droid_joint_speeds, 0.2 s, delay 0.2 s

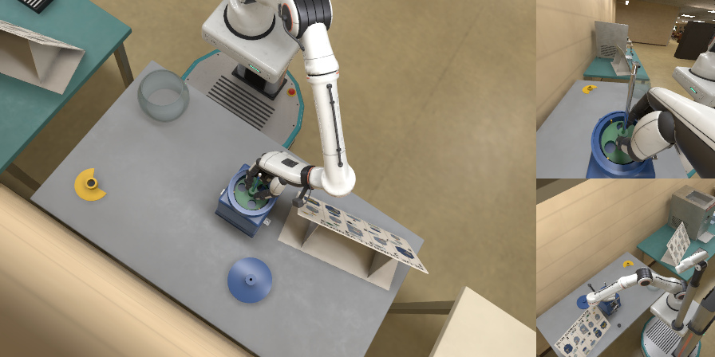R joints -52 46 79 -67 108 148, 538 330 976, 43 -17 -89, -34 -94 1, 5, tips 21 49 176, 23 86 178, 9 64 89, -14 61 80, -31 59 72. Torso joints 591. Base. Camera 903 395 2263, -31 -4 -95, -53 84 14

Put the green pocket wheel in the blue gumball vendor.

[-0.01, 0.00, 0.01, 0.00, 0.00, 0.00, 0.93, -0.005, -0.030, 0.005, -0.003, 0.031, 0.006, 0.000, 0.000, 0.000, 0.000, 0.000, 0.000, 0.000, 0.000, 0.000, 0.000, 0.000, 0.000, 0.00]
